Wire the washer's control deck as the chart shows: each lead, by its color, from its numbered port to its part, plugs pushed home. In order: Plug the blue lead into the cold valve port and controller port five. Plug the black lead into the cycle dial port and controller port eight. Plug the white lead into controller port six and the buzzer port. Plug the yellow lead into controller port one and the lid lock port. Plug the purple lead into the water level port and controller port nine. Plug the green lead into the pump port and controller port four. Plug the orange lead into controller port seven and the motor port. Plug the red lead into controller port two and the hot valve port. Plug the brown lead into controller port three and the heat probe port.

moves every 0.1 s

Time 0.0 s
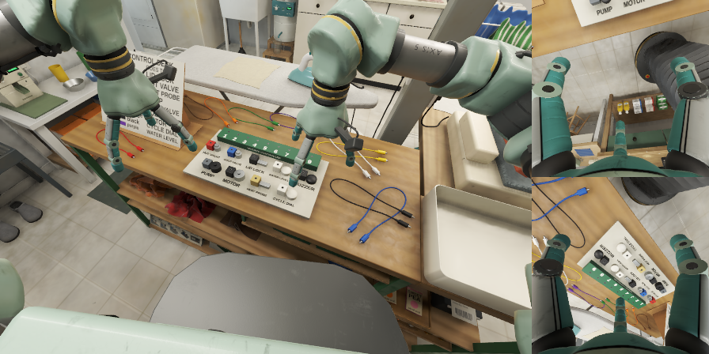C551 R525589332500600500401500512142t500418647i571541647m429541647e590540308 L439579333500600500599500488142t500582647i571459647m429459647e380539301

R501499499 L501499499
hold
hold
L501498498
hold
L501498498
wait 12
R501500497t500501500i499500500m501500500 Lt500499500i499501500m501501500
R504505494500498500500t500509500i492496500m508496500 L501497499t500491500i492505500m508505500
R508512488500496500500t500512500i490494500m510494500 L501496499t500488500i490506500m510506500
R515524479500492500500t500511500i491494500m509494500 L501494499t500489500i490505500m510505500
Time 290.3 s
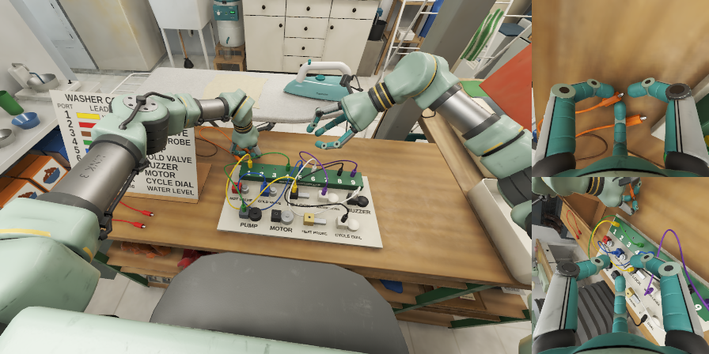C551 R533595359429570508570571492034t500475647i521512647m479512647e609569295 L482647394505598520576509435021t500519633i515491633m484490633e439564328

Lt500496500i495503500m504503500
L500500498t500496500i495503500m505503500
Lt500495499i500500499m500500499
Lt500495499
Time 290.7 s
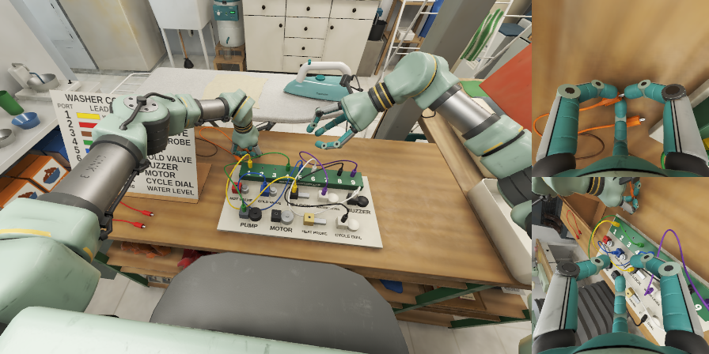C551 R533595359429570508570571492034t500475647i521512647m479512647e609569295 L482647394505598520578509438013t500514633i512494634m487493633e439564328

Lt500498500
L499497499t500500499i495503498m505503498
L498489499t500498498i492505496m508504497
L499478498500499500500t500496497i490505495m509505495
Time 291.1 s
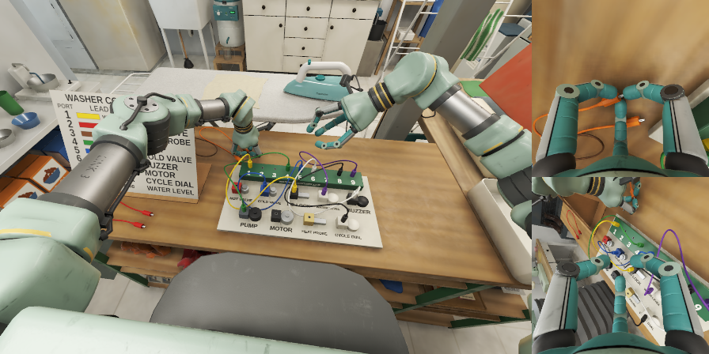C551 R533595359429570508570571492034t500475647i521512647m479512647e609569295 L482647394505598520577509437011t500513632i512494633m487493633e439564328

L500466497500495498500
L502460495499490496500
L504462492497480491500t500497498
L507468489494470488500
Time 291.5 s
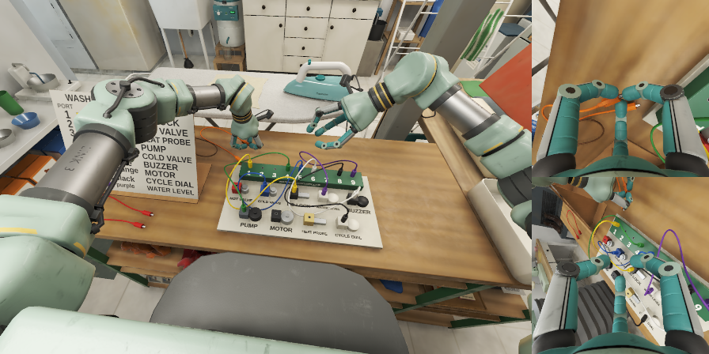C551 R533595359429570508570571492034t500475647i521512647m479512647e609569295 L483635393507598520584505445010t500512631i512495633m487494633e436556329

L509475486492462485500i491502494
L511479486491458484500
L511481485489456484500
L510482485489457485500
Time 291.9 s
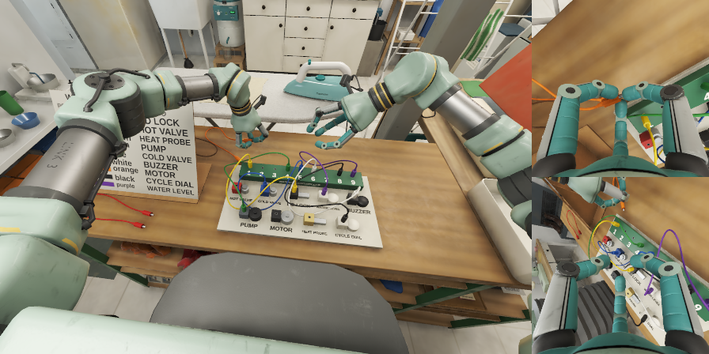C551 R533595359429570508570571492034t500475647i521512647m479512647e609569295 L487628389516597515598485489010t500512631i512495633m487494633e431554328

L507487489491469489500
L504492493t500498499m509503494
hold
L500499498
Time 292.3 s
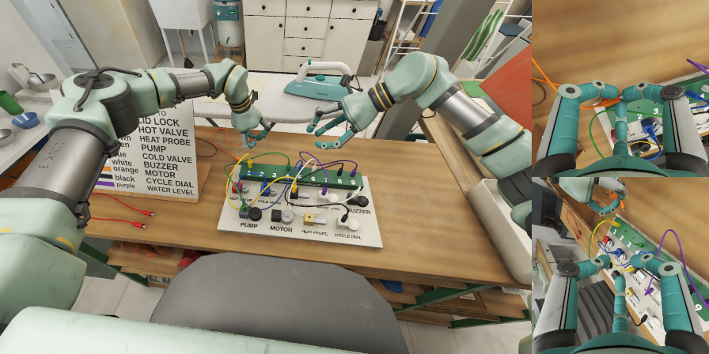C551 R533595359429570508570571492034t500475647i521512647m479512647e609569295 L489625386522597513596476517010t500512631i512495633m487494633e428554328

hold
hold
hold
L503493494496485495500
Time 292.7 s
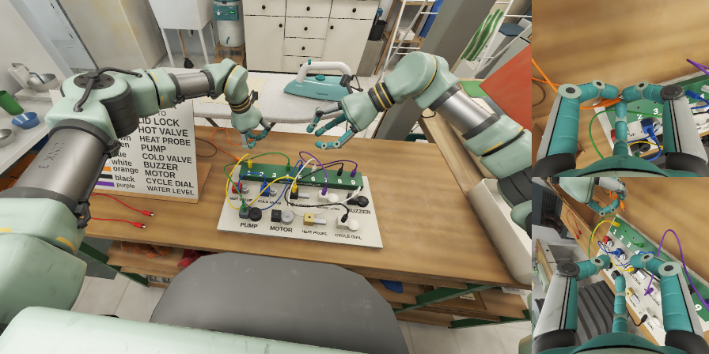C551 R533595359429570508570571492034t500475647i521512647m479512647e609569295 L489625386522597513596476517010t500512631i512495633m487494633e428554328

L507487489490471490500
L510482486486459486500
L511482484483457486500i490501494m510503494
L511483485482456487500
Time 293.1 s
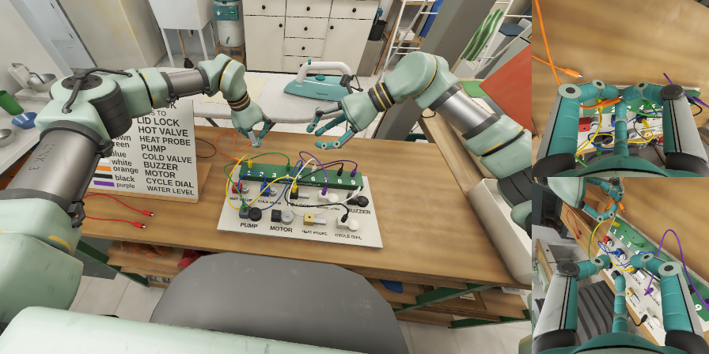C551 R533595359429570508570571492034t500475647i521512647m479512647e609569295 L493620382531595509574470560010t500512631i512495633m487493633e425554327

L512485485480457487500
L512488485479457487500t500499500
L512492485478457488500
L512495484477458488500
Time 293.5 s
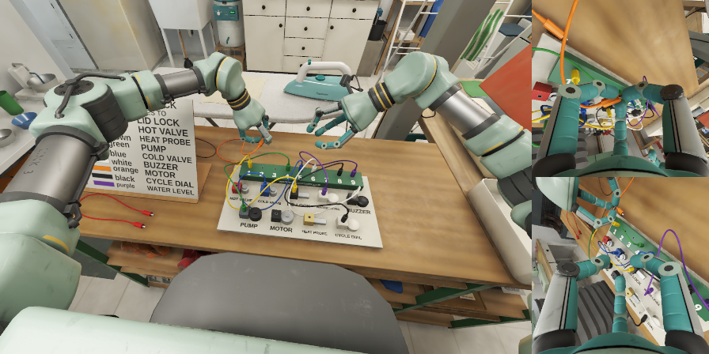C551 R533595359429570508570571492034t500475647i521512647m479512647e609569295 L497616377541591505531481593010t500512632i512495633m487493633e422556326

L511496485476458489500
L511497485474459489500
L511497485473460490500
L512497484472460490500
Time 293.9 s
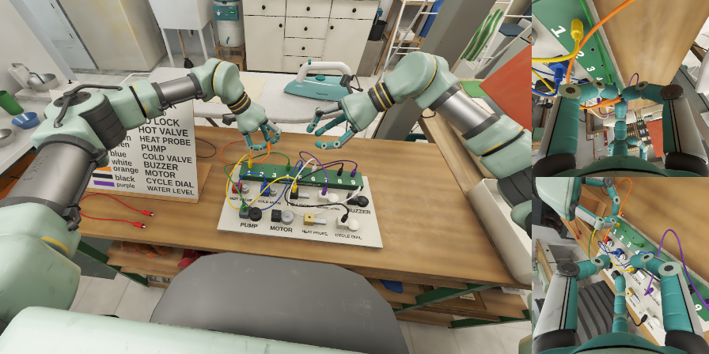C551 R533595359429570508570571492034t500475647i521512647m479512647e609569295 L502615372551586500483510598010t500512632i512495633m487493633e419561325

L511497484471461491500
L511497485470461492500
R499498499 L512497485469462492500
R497498499 L512498485468463493500i489500494
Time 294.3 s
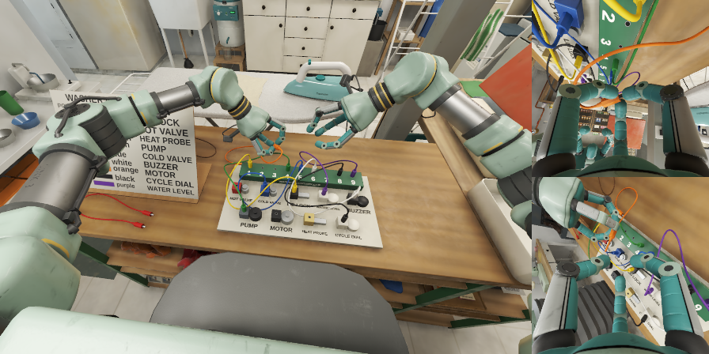C551 R533595359429570508570571492034t500475647i521512647m479512647e609569295 L506615368560580496446544572010t500512632i512495633m487493633e417565324

R494498499 L512497485468464493500
R492499500 L511497485467466493500i489500493
R490499500 L510497486469469494500
R490499500 L508498488474475495500
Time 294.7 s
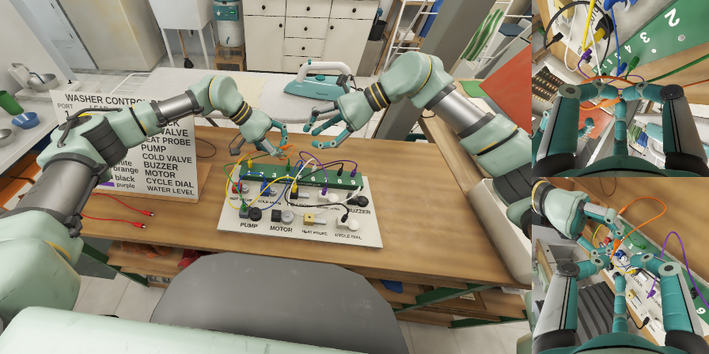C551 R530595360429570508570571492034t500475647i521512647m479512647e608570296 L510614363568573493431567526010t500512632i512495633m487493633e415571322

R490498500 L506498491481482497500m510503493
R492498499 L503498495489490498500
R494498499
R496499499
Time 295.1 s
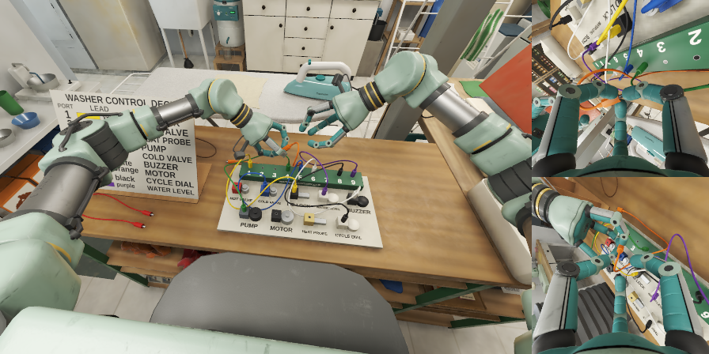C551 R528595360429570508570571492034t500475647i521512647m479512647e607570297 L511614362570571492430571508010t500512632i511494633m487493633e415573322

L500499498
Lt500500501
hold
Lm511503493
